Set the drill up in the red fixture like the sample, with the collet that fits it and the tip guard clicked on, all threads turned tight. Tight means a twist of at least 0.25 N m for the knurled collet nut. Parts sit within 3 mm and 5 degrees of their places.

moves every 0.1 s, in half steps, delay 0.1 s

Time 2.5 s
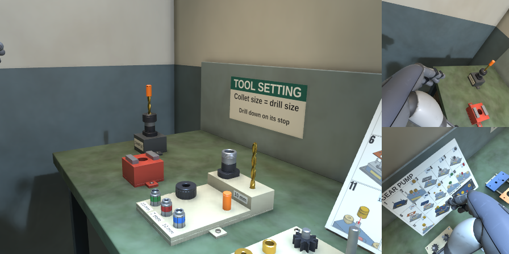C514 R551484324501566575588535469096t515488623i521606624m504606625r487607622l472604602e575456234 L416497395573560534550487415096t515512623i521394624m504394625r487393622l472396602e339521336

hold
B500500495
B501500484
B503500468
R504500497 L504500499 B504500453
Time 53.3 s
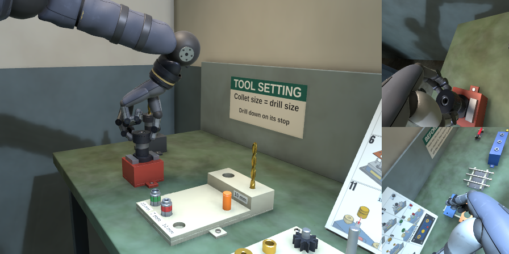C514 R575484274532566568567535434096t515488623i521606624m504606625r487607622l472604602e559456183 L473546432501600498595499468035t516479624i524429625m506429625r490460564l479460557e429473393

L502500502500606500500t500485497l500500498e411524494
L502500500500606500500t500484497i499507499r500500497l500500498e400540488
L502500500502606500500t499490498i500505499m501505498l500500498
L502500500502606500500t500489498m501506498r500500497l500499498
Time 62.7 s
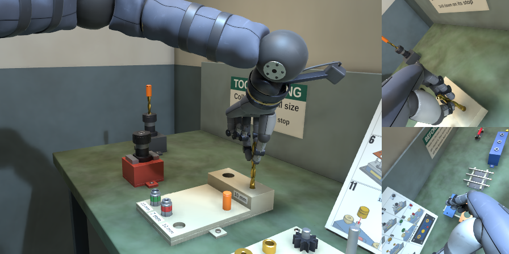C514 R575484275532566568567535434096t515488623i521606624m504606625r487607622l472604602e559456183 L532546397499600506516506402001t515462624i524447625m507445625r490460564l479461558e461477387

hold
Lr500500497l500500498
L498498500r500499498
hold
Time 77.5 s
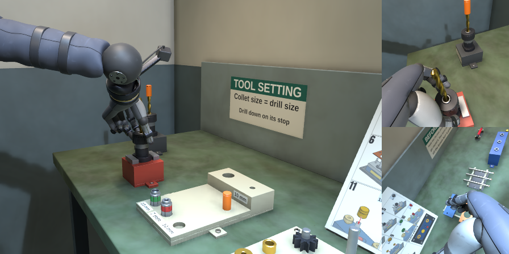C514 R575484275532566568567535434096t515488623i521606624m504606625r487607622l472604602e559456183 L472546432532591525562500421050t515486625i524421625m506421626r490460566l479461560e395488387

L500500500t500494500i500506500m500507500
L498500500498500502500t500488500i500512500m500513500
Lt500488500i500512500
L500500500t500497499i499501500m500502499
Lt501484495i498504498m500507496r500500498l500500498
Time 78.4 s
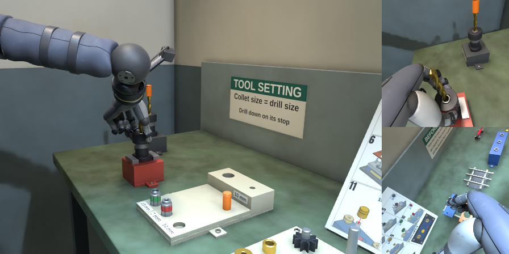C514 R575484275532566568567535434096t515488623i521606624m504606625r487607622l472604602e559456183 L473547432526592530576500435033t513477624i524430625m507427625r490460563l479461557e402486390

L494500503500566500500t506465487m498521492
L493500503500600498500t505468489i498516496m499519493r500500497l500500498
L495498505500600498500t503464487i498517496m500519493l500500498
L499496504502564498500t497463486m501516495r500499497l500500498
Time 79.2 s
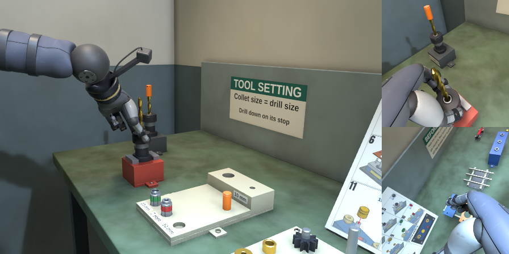C514 R575484275532566568567535434096t515488623i521606624m504606625r487607622l472604602e559456183 L472547433539592507518500402031t525477624i523430625m505432624r490459557l478459552e381490379

hold
Lt487464485i499516495r499498499
hold
Lt488468488i498514496m501513496
L500498500500500498500t494487497i499505499m501506499r501500500
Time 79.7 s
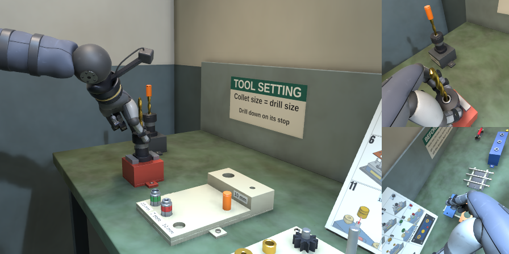C514 R575484274532566568567535434096t515488623i521606624m504606625r487607622l472604602e559456183 L472547432538592508519500402031t524477624i525431625m505431624r490457556l478458551e382490380

L504496497500496498500t500501500i499499500m500500501r501501500
L504496497500494498500t500502500i499498500m500498500
L504496497500494498500t500502500i499497500m500497500
L502496498500492500500t500503500i500496500m500497500
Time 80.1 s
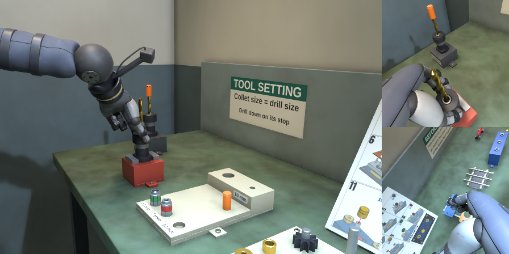C514 R574484275532566568567535434096t515488623i521606624m504606625r487607622l472604602e559456183 L472547432539592509523500403035t524479625i524429625m504429624r491458556l478458551e383490381

L500498498500488500500t496508499i500492500m501492500r500501502l500501503
L500500498500476500500t494506500i500494501m501491501r500501506
L502500498500460500500t493503500i500496500m501495501l501502506
L502500498500450500500t495500500m501500500r499501503
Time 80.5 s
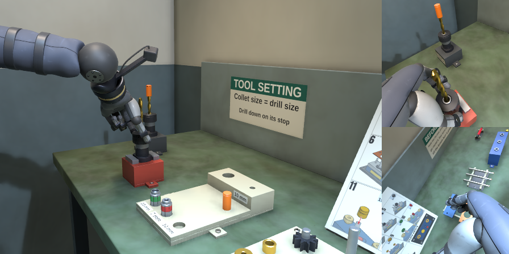C514 R574484275532566568567535434096t515488623i521606624m504606625r487607622l472604602e559456183 L472546432537592515538500407050t520486624i524421626m505420625r491459560l478459554e388489384

L502500498500450500500t497499500m501502500r499500502l500500503
L502500498500466502500r500500502l500500502
L502500498t499500500r500500502l500500502
L500500498500498500500r500500502
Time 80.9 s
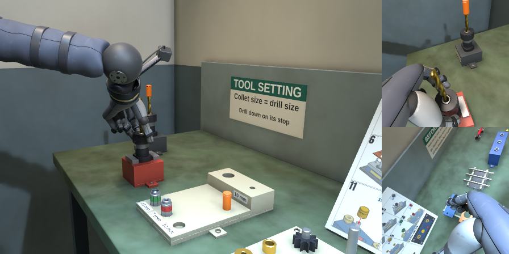C514 R575484275532566568567535434096t515488623i521606624m504606625r487607622l472604602e559456183 L473546432531592525562500422049t516485624i524421625m506421625r490459563l478460558e395488387

L498500500t499500500r500500502
Lr500500502
hold
hold
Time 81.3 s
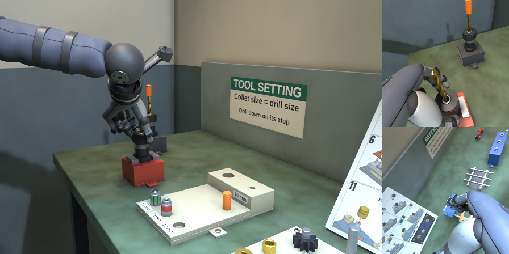C514 R574484275532566568567535434096t515488623i521606624m504606625r487607622l472604602e559456183 L472546432531592526563500423049t515485624i524421625m506422625r490460566l478461559e396488388

L498500500
hold
hold
hold
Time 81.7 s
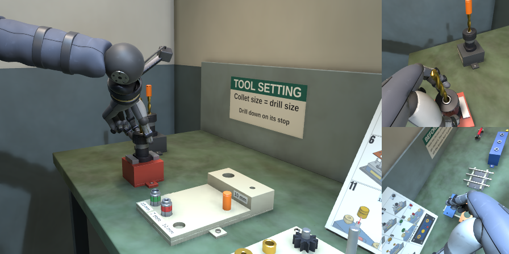C514 R575484275532566568567535434096t515488623i521606624m504606625r487607622l472604602e559456183 L472546432531592526563500423049t515485624i524421625m506422625r490460566l478461559e395488387

Lt500497500i500502500m500502500
Lt500489500i500511500m500511500
Lt500488500i500512500m500512500
Lt500493500i500508500m500507500
Lt501491498i499500499m500502498r500500499
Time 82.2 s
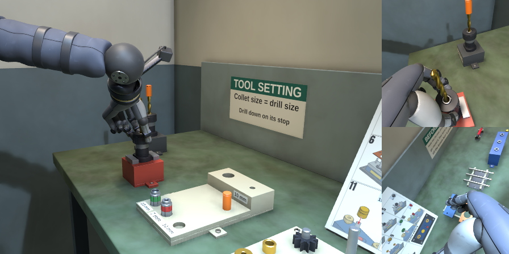C514 R575484275532566568567535434096t515488623i521606624m504606625r487607622l472604602e559456183 L472546432531592526563500422036t515480625i524430626m506428626r490460566l478461559e395488387

L500500498500494500500t502477494i499506498m499508496r500500497l501500498
L502500498500462500500t503464487i498513496m499515493
L502500498500442500500i498515496m499517494r500500497l501500497
L500500500500496500500t504464487i498518495m499521493r500500497
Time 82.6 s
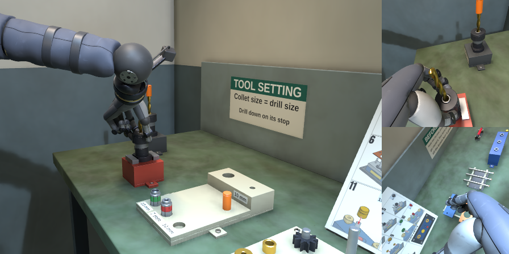C514 R575484274532566568567535434096t515488623i521606624m504606625r487607622l472604602e559456183 L473546432525591532579500439033t515477624i524429625m506427625r490460563l479461557e403487390

L494500503498570500500l500500498
L491500506498606498500r500500497l500500498
L493500505500606498500t502464486m501519493l500500498
L499498504502570498500t498462485m501516494r500499497l500499498
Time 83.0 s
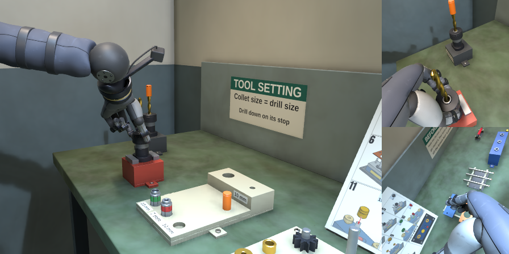C514 R574484274532566568567535435096t515488623i521606624m504606625r487607622l472604602e559456183 L472547432537592514538499407032t522478625i524431625m504432624r490460560l479460555e389489384

L504496499502528498500t492462485m501513495l500499498
L506494497502508498500
L504494497t489462485m501512496r500499498l500499498
Lt488462485
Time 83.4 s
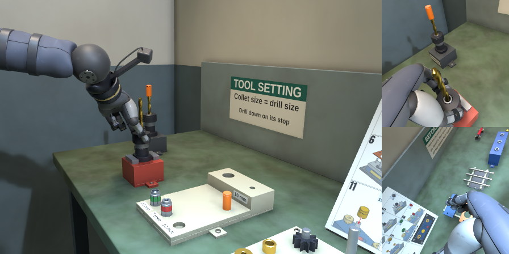C514 R575484275532566568567535434096t515488623i521606624m504606625r487607622l472604602e559456183 L471547433539592508519500402031t525478624i523431624m504433623r490459557l478459552e381489380

L504494497500500498500t494480495i499508498m501506498r500500499l500500499
L504494497500494498500t501500500i500501500m500501500r500501501l500501501
L504494497500492498500t500501500i500499500m500499500
L504496497500492498500t501502500i500497500m500498500r500500501
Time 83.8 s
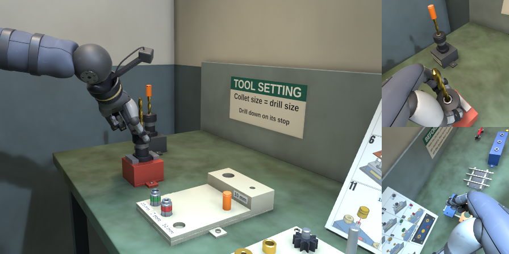C514 R574484275532566568567535434096t515488623i521606624m504606625r487607622l472604602e559456183 L472547433539592509523500403034t525480625i523430625m504432624r491459557l478459552e382489380

L502498498500490500500t500503500i500496500m500497500
L500500498500490500500t498508499i500492500m500492500r500500502l501500502
L500502498500470500500t494506500m501490501l501501504
L501502496500434500500t492503500i501497501m502493501r500501506l500501503
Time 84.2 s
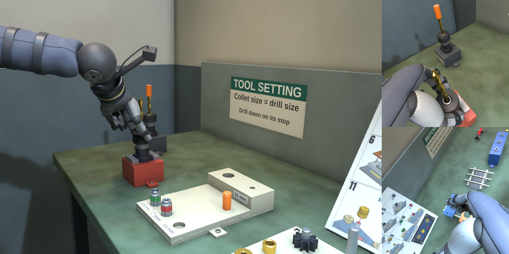C514 R575484274532566568567535434096t515488623i521606624m504606625r487607622l472604602e559456183 L472546432539591513532500405045t524485624i523424625m504425624r491459559l479460553e384489381

Re500500498 L503500495500432502500t493500500i501499501m502498501e575488539
L504500497500464502500t495499500l500500502
Lr500500502
Lr499500502
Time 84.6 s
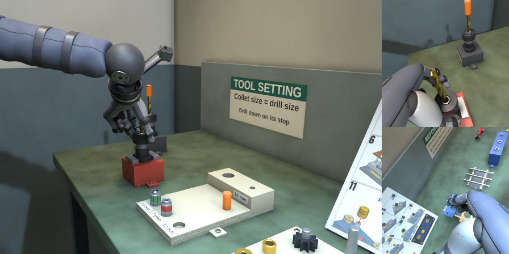C514 R575484275532566568567535434096t515488623i521606624m504606625r487607622l472604602e559456183 L473546432531591526563500423050t516486625i524421626m506421625r491460564l478461557e395488387

Ll500500502
hold
Lt500496500i500505500m500504500l501500502
L500500498t500488500i500513500m500512500
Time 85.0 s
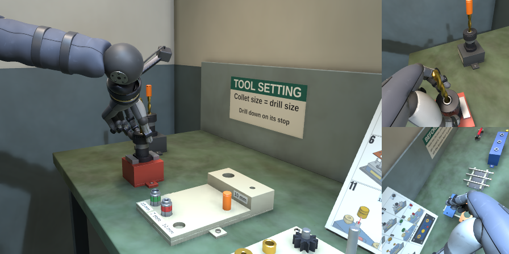C514 R575484275532566568567535434096t515488623i521606624m504606625r487607622l472604602e559456183 L472546432531591526563500423048t515485625i524422626m506422625r490460566l478461559e395488387

L496500499t500488500m500512500
Lt500490500i500507500m500505500
Lt500492498i499504498m500503498
L500500500498500500500t501477494i498510497m499509496r500499498l500500498
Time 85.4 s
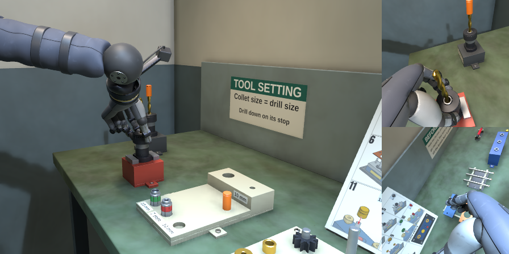C514 R574484275532566568567535434096t515488623i521606624m504606625r487607622l472604602e559456183 L472546432531591526563500422036t516481626i525431626m506429626r490460566l479461559e395488387

L500500500498496500500t503464487i497517494m499516493r500500497
L500498498500476500500t503461485i497519494m499518493l501500497
L500498498502466500500t503461485i497520494m500519493r500500497
L500500500500508500500r500500497l501499498
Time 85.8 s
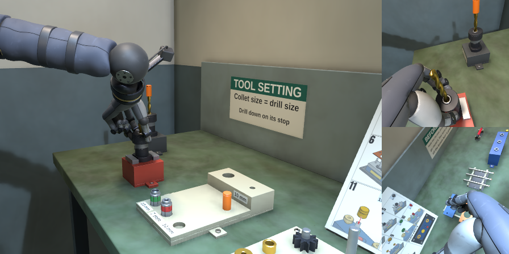C514 R575484275532566568567535434096t515488623i521606624m504606625r487607622l472604602e559456183 L472546432528591530573500432033t514478624i524431625m506429625r490460563l479461557e400487389

L496500503498564500500i497521494l500500498
L493500503500592498500r500500497l500500498
L493500505502590498500
L498496502502558498500t497461485m500516495r500499497l500499498
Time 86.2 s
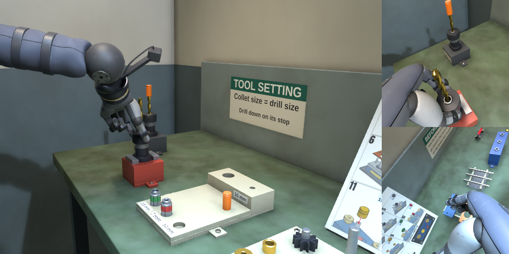C514 R574484275532566568567535435096t515488623i521606624m504606625r487607622l472604602e559456183 L471547432538592513535499406032t523479625i523431625m506432624r490460560l479460554e387489383

Lt491461485m500513496l500499498
L505494495500508498500t488461485i499519494m500511496r500499498l500499498
Lt487463485i499518494r500499498l500499498
Lt486464486
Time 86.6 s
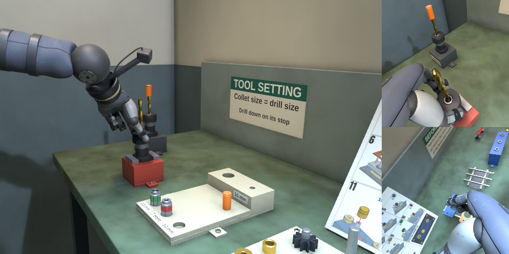C514 R575484275532566568567535434096t515488623i521606624m504606625r487607622l472604602e559456183 L471547433539592508519500402031t526478625i523432625m505434624r490459557l478459552e381490380

L503494495500504498500t493472491i499514496m501508497
L503494495500498498500t495491498i500505499m501503499r500500501l500500501
L503494495500492498500t500501500i500499500m500499500
L504494497500492498500t500502500i500498500m500499500
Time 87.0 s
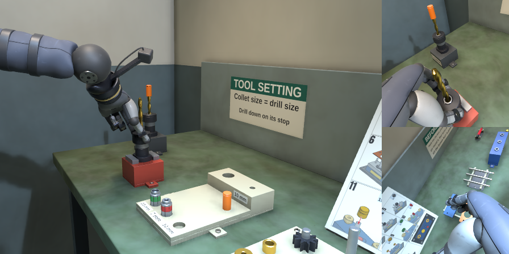C514 R574484275532566568567535434096t515488623i521606624m504606625r487607622l472604602e559456183 L472547433539592510524500403033t525480625i523430626m505432624r490459557l478459552e382490380

L504496497500492498500t501503500i500497500m500498500
L502498498500490500500t501504500i500497500m500497500
L500500498498484500500t495507500i500492500m501490501r500500503l500500501
L502502498498454500500t492505500m501489501r500500504l501503503
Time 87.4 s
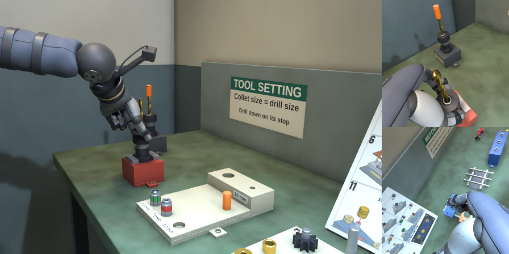C514 R574484274532566568567535434096t515488623i521606624m504606625r487607622l472604602e559456183 L472546432539591512530500405040t526483625i523427626m505429624r490459558l478459552e384489381

L501502496500426500500t491502500i501496500m501493501r500501503l501501503
L503500495502446502500t494499500i501499500m501499501r500500502
L502500498500480502500r500500502l500500502
Lt498499500m500501500r500500502
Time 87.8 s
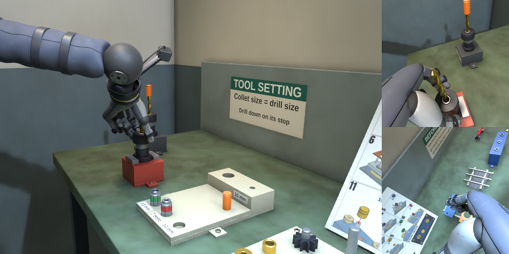C514 R575484275532566568567535434096t515488623i521606624m504606625r487607622l472604602e559456183 L473546432531591525563500422050t517486625i524421626m506420626r490459561l479460555e395488387

Lr500500502l500500502
Lr500500502l500500502
Lr500500502
Lt500491500i500509500m500509500r500500502l501501502
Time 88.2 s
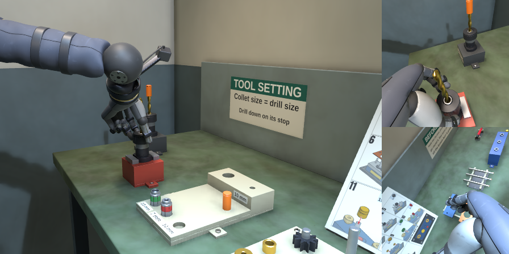C514 R574484275532566568567535434096t515488623i521606624m504606625r487607622l472604602e559456183 L472546432531592525563500422049t515486625i524421626m506421625r490459564l478460558e395488387

Lt500488500i500512500m500512500
L498498498t500488500i500512500m500512500
Lt500492498i499502499m500502499
L498500500t501478494i498507497m500507496r500500497l500499498
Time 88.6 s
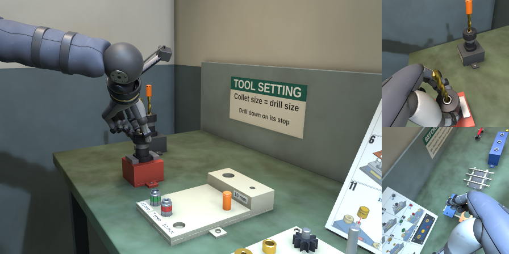C514 R575484275532566568567535434096t515488623i521606624m504606625r487607622l472604602e559456183 L472546432531592525563500422036t515480626i524430626m506429626r490459566l479461559e395488387

Lt503464487i498514495m500514493l501500497
Re500500502 L500498498500482500500t503464486i498516495m500516493l501500497e522490508
L500498498500448500500t503463486i498520495m499519493r500500497l501500498
L500498500500468500500m499520493l500500498
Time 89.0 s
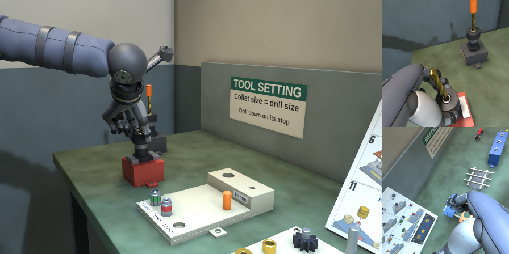C514 R574484274532566568567535434096t515488623i521606624m504606625r487607622l472604602e559456183 L472546432529592528571499429033t515477624i524430625m506428625r490459563l479461556e397488388

L496500501500538500500r500500497l500500498
L493498503500590498500t504463486r500500497l500500498
L493500505500608498500
L495498505502586500500t500462485i498518494m500517494r499499497l500499498
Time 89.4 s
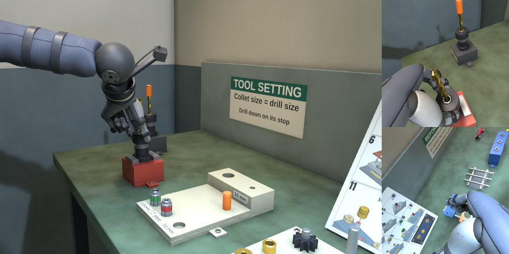C514 R575484274532566568567535435096t515488623i521606624m504606625r487607622l472604602e559456183 L472547432536592517545499411032t520478625i524431625m505431624r491460559l479461554e391488385

L500494500502544500500t494461485m500513496
hold
Lt488461485r500499499l500499499
Lt487462485
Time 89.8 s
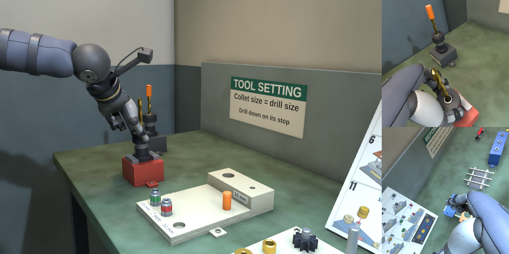C514 R575484275532566568567535434096t515488623i521606624m504606625r487607622l472604602e559456183 L471547433538592508520500402030t526478625i523431625m504433623r490459557l479460552e381490380

L504494497501502496500t494480495i499509498m501506498
L506494497501496496500t501500500i500501500m500501500r500501500l500501501
L506494497500492498500t501502500i500499500m500499500
L504496497500490498500t501502500i500497500m500498500
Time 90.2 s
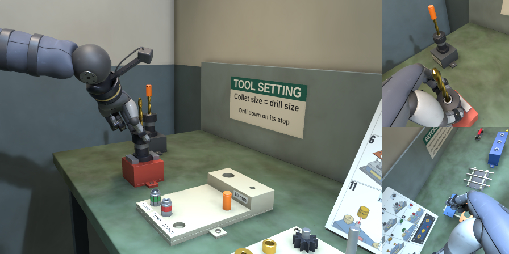C514 R574484275532566568567535434096t515488623i521606624m504606625r487607622l472604602e559456183 L472546433539591510524500403034t526480625i523430625m504432624r490459557l478460552e382489380

L500498498500490498500t500503500i500496500m500497500
L500500498500490500500t497508499i500492500m501492500r500500502l501500502
L500502498498470500500t493506500m501489501r500502503
L501504496498434500500t491503500m502493501r500501505l501501505
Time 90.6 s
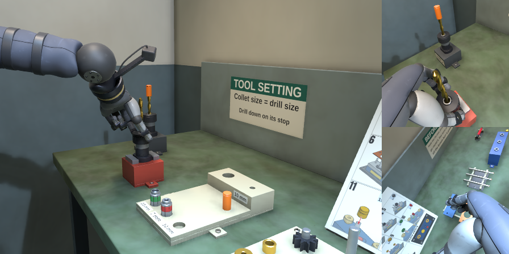C514 R574484274532566568567535434096t515488623i521606624m504606625r487607622l472604602e559456183 L472546432539591513532500405045t525485625i523424625m504426624r490459558l478460553e384489381

L503502495500432500500t492500500
L504500497500464502500l500500504
Lr500500502l500500502
Lt499499500r500500502l500500502
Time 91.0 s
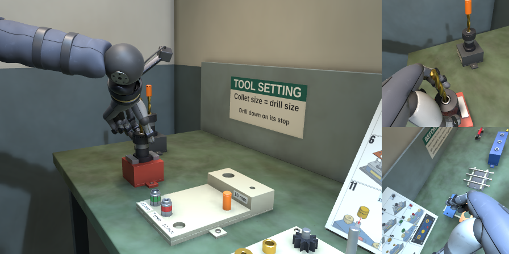C514 R575484275532566568567535434096t515488623i521606624m504606625r487607622l472604602e559456183 L473546432532591526563500423050t516486625i523421625m506421625r490460563l478461558e395488387

Lr500500502
Lr500500502
Lt499496500i500504500m500504500r500499502
Lt499488500i500512500m500511500
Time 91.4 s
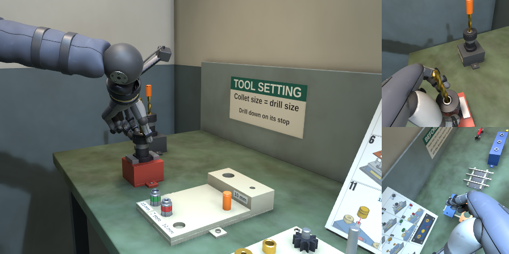C514 R575484275532566568567535434096t515488623i521606624m504606625r487607622l472604602e559456183 L472546432532591526563500423048t516484625i523422625m506422625r490460565l478461559e395488387

L498498498t499488500m500511500
L496498499t500498499i501500500m501500500
Lt501486497i499502499m500503498r500500498l500500499
Lt502471491i499509497m500510495r500500497l501500497
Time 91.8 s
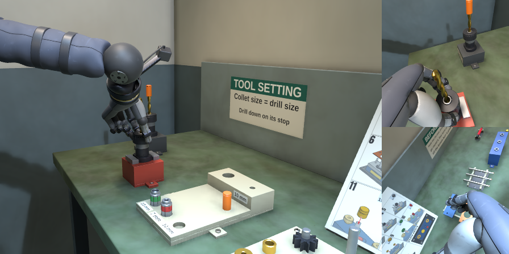C514 R575484275532566568567535434096t515488623i521606624m504606625r487607622l472604602e559456183 L472546432532591526563500423037t515480625i524428625m506427625r490460566l478461559e395488387

L498500500498496500500t503463487i498516496m499515494
Re500500500 L500498498498476500500t503466487m499515494r500500497l501499497e531488512
L500498498500466502500t503464486i498519495m499519494r500500497l501499497
L498500502500508502500
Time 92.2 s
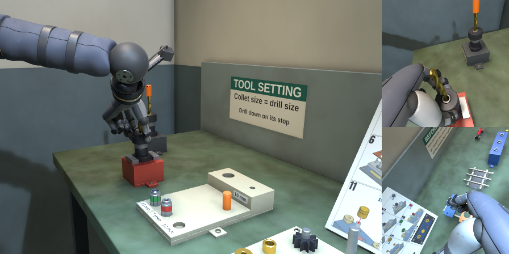C514 R574484274532566568567535434096t515488623i521606624m504606625r487607622l472604602e559456183 L472546432529592528571499430033t515476624i524429625m506427624r490460562l479460556e398487388

L494500503500562500500r500500497l500500498
L491498504500592498500l500500498
L493498505500592498500
L499496504502558498500t497463486m501515495r500499497l500499498
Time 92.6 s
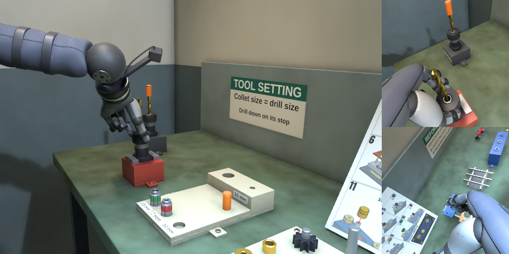C514 R574484275532566568567535435096t515488623i521606624m504606625r487607622l472604602e559456183 L471547432537592513535499406032t523478624i524430625m505432624r490460559l479460553e387489384

L502494500502524498500t491462485m501512496
hold
Lt487462485r499499499l500499499
Lt494471490i499513496m501509497
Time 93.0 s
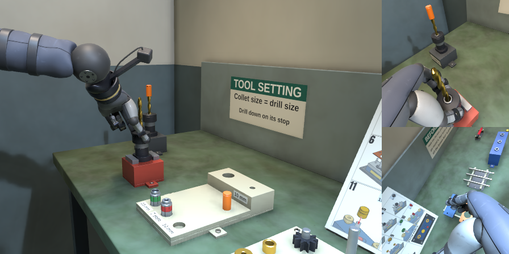C514 R575484275532566568567535434096t515488623i521606624m504606625r487607622l472604602e559456183 L471547433539592508519500402031t526477624i523431625m504433623r491459557l479459552e381490380

L504494497500498498500t496490498i500504499m501503499r500499500
L506494497500494498500t500501500i500499500m500499500r501501500l500501501
L504496497500492498500t500502500i500498500m500498500
L502498498500490498500t501503500i500497500m500498500
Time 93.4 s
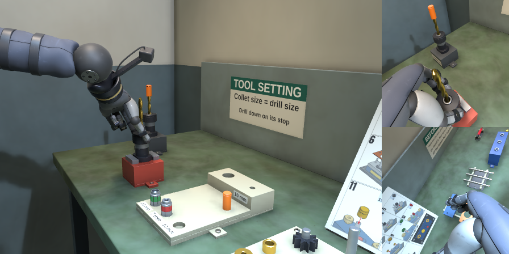C514 R574484275532566568567535434096t515488623i521606624m504606625r487607622l472604602e559456183 L472546433539592509523500403034t525479625i523429625m504431624r491459557l478459551e382490380

L500500498500490500500t501504500i500496500m500497500
L500500498500484500500t495507500i500492501m501491501r500501502l501501503
L501502496498454500500t492505500i500495500m501490501r499500505l500501503
L501502496498428500500t491503500i500497500m502495501r499501505
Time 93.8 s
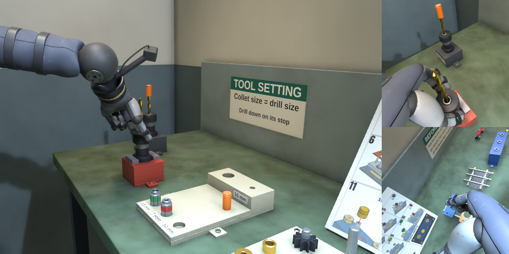C514 R574484275532566568567535434096t515488623i521606624m504606625r487607622l472604602e559456183 L472546432538591514536499407046t524485625i523423625m505424625r491460558l479460553e384489382

L504500497500446502500t494500500l500500502
L502500498502478502500r500499504
Lt498499500r500499504l501500502
hold
